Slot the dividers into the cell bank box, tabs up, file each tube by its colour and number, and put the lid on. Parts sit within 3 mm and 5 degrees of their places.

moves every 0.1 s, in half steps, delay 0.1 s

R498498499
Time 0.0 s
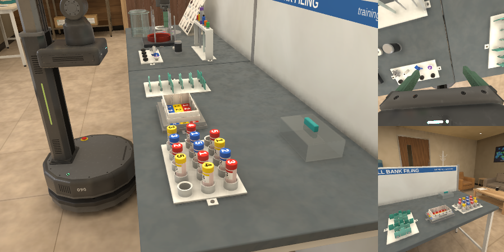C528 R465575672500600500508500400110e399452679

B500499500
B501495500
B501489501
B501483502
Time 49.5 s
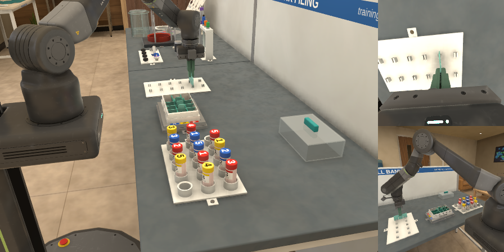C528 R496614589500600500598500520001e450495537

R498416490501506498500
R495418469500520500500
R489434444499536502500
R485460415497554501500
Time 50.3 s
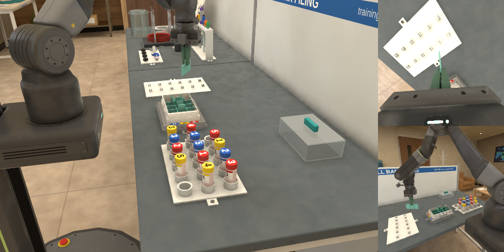C528 R492595562498600499591501459001e445472519

R480498382496578503500
R479498386496576503500
R480498393496572503500
R482498407497562501500
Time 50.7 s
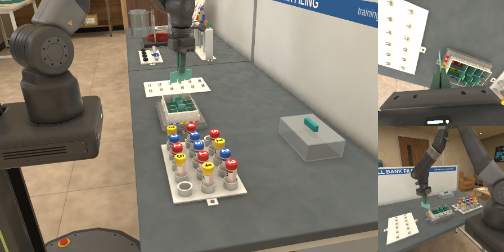C528 R488595537495600499554502416001e445464507

R487498425497550501500
R491502449497534501500
R495508469497520501500
R496520485
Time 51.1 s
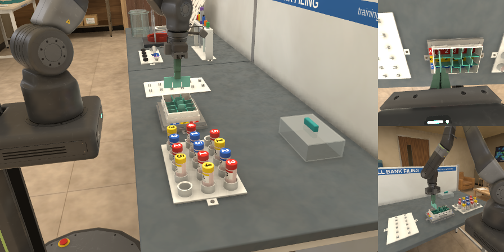C528 R486595523494600499523501403001e445459499

R498530495500502500500
R499528497
R499518497
hold
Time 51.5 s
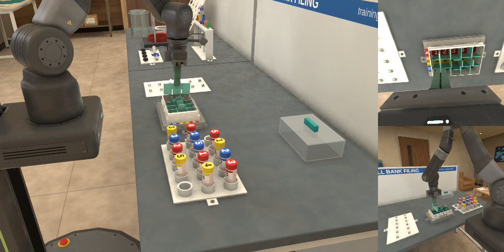C528 R485601522494600499521500402001e447462501

R498502499
hold
hold
R497506496
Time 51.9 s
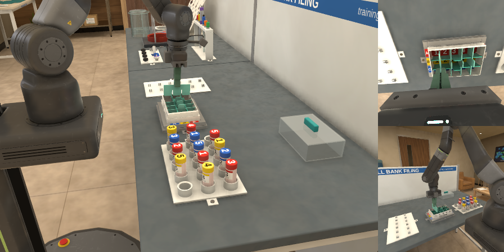C528 R485602522494600499521500402001e448463502

R497514496
R498514499500502500500
R500508500
R499508497502500496500
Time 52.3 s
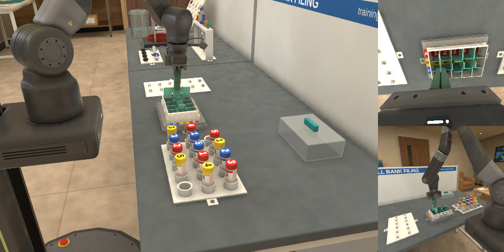C528 R485604522494600499520500402001e449464503

R497512496501500494500
R495520497502500492500
R496528498502500490500
R496530498
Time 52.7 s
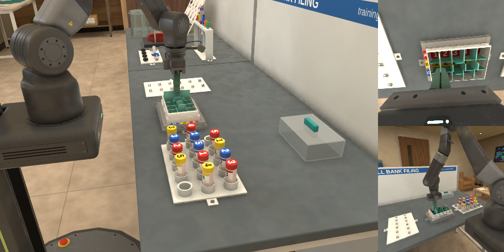C528 R485608522499600500520500402001e450465505

R498530499
R499524497
R499514497
hold
